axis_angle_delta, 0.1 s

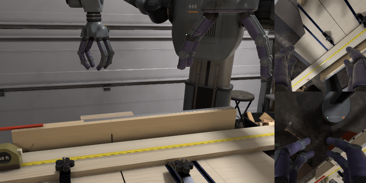R 375 -315 251, -1 1 -100, -2 100 1, 47, tips 22 -38 175, 22 28 174, -22 28 174, -22 -28 174. L 616 243 346, 1 0 -100, 0 -100 0, 151, tips 22 88 176, 22 -88 176, -22 -88 176, -22 88 176. Camera 1192 355 449, -83 -48 -29, -50 87 1

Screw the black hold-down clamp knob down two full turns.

right position: 2.4 0.4 -0.8; rotation: -0.04 -0.35 0.94 0.7; gripper: 6.6; thumb: 0.0 -0.5 0.1; index: 0.0 1.5 0.3; middle: 0.0 1.5 0.3; ring: 0.0 -1.5 0.3
left position: 0.1 0.0 0.0; rotation: 0.42 0.88 -0.20 0.2
